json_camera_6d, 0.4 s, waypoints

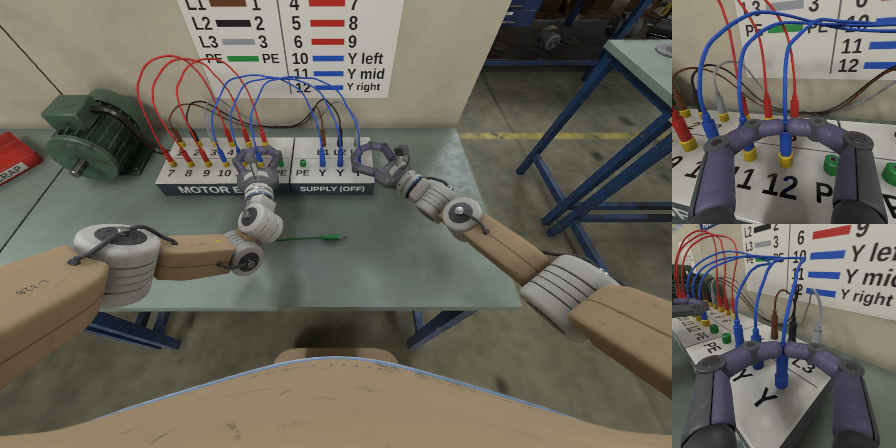R 56 -188 669, -67 -61 42, 74 -57 36, 1, tips 0 -10 130, 0 8 131. L -200 -191 672, -21 -81 55, 98 -18 10, 1, tips 0 10 129, 0 -7 129. Base. Head 0 57. Camera 566, 0 -54 -84
{"right": {"position": [0.056, -0.188, 0.669], "rotation": [-0.014, -0.552, -0.834, 0.740, -0.566, 0.363], "gripper": 0.001, "thumb": [0.000, -0.010, 0.130], "index": [0.000, 0.008, 0.131]}, "left": {"position": [-0.200, -0.191, 0.672], "rotation": [-0.019, -0.559, -0.829, 0.978, -0.182, 0.100], "gripper": 0.001, "thumb": [0.000, 0.010, 0.129], "index": [0.000, -0.007, 0.129]}, "base": [0.000, 0.000, 0.000], "head": [-0.001, 0.999]}

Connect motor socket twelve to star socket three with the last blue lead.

{"right": {"position": [0.058, -0.188, 0.669], "rotation": [-0.021, -0.574, -0.818, 0.740, -0.559, 0.373], "gripper": 0.013, "thumb": [0.000, -0.018, 0.130], "index": [0.000, 0.017, 0.131]}, "left": {"position": [-0.199, -0.190, 0.671], "rotation": [-0.012, -0.566, -0.824, 0.978, -0.178, 0.108], "gripper": 0.022, "thumb": [0.000, 0.021, 0.130], "index": [0.000, -0.020, 0.131]}, "base": [0.000, -0.001, 0.000], "head": [0.000, 0.998]}
